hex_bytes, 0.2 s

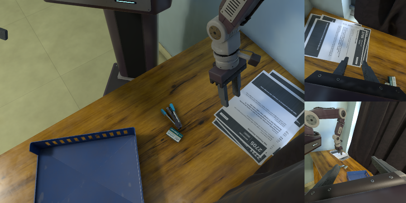R -378 383 348, 93 24 -27, -14 -47 -87, 110. L 241 688 368, 27 91 -31, -76 0 -65, 47. Camera 792, -2 89 46, 100 3 0

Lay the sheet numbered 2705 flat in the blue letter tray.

8037FF8068008008000007816BB9478037F6801CAC
